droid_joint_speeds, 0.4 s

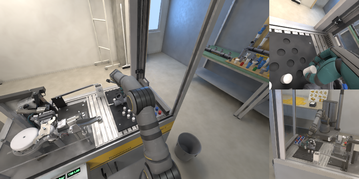R joints 6 41 6 70 -33 57 69, 612 -70 60, -9 12 -99, 56 -81 -15, 15, tips 13 26 104, 18 54 105, 3 54 105. Torso joints 497. Base. Camera 17 122 619, 69 -33 -65, -43 -90 0

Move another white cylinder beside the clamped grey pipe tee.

[-0.01, 0.08, -0.02, 0.03, -0.01, -0.09, 0.04, 1.00, 0.000, 0.000, 0.000, 0.000, 0.000, 0.000, 0.000, 0.000, 0.000, 0.000, 0.000, 0.000, 0.000]
